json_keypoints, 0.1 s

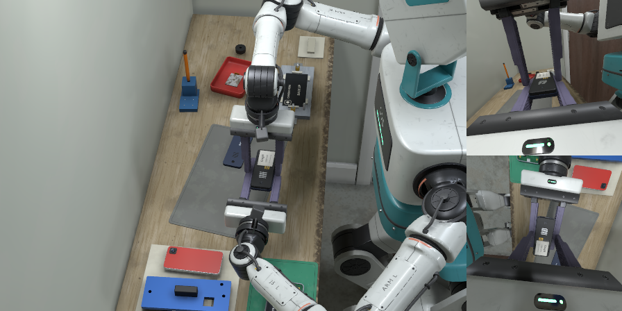R 395 4 139, 0 0 -100, 98 -18 0, 57. L 389 -21 113, -18 -98 0, -98 18 0, 47. Base. Camera 414 1107 1428, 3 -66 -75, -100 0 -4
{"right": {"points": [395.7, 3.5, 259.3, 357.6, 10.8, 139.5, 433.3, -3.0, 139.2]}, "left": {"points": [410.1, 96.7, 113.0, 355.7, -15.4, 112.8, 422.1, -27.4, 113.0]}, "base": [0.0, 0.0, 0.000]}

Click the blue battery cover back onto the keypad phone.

{"right": {"points": [395.6, 2.6, 269.3, 357.3, 9.8, 149.5, 433.1, -3.9, 149.2]}, "left": {"points": [410.5, 96.8, 113.0, 361.4, -16.3, 112.8, 417.8, -26.3, 112.9]}, "base": [-0.2, 0.0, 0.000]}
